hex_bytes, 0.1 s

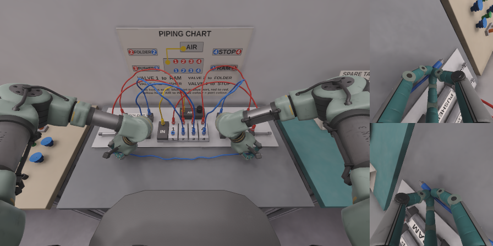R 288 606 334, 59 81 -2, -80 59 4, 3, tips 0 -12 145, 9 2 148, -8 1 148. L -292 606 340, -59 80 8, -80 -60 10, 0, tips 0 6 144, 8 0 147, -8 -1 147. Base. Head 0 50. Camera 671, 0 77 64, 100 0 0

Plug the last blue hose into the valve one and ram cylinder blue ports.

7FF7F97E37F18027FBFFF80081D7F27D57E27E68297E87E67FB8057E581D7FF802C7C800800800800800800800800800800800800800800
